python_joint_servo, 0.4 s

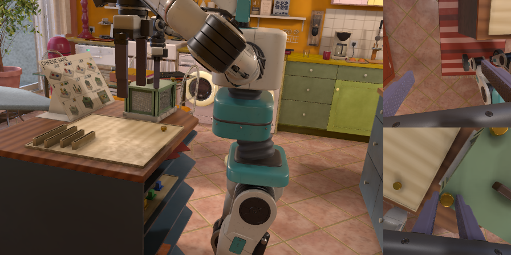R joints 91 63 -79 108 -86 102 31, 428 -312 1031, 0 0 -100, 25 -97 0, 31. L joints 155 76 -120 116 -61 114 -138, 310 369 1170, 0 0 -100, 0 -100 0, 128. Torso joints 397. Base. Camera 38 1182 1356, 14 -94 -32, -98 -16 5
right.servo_j([1.592, 1.097, -1.374, 1.883, -1.493, 1.773, 0.545])
right.gripper.move(0.031)
left.servo_j([2.705, 1.330, -2.091, 2.027, -1.072, 1.984, -2.406])
left.gripper.move(0.128)
torso.move(0.397)
base.move(0.000, 0.000, 0.000)

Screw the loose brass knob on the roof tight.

right.servo_j([1.581, 1.095, -1.361, 1.883, -1.497, 1.778, -0.316])
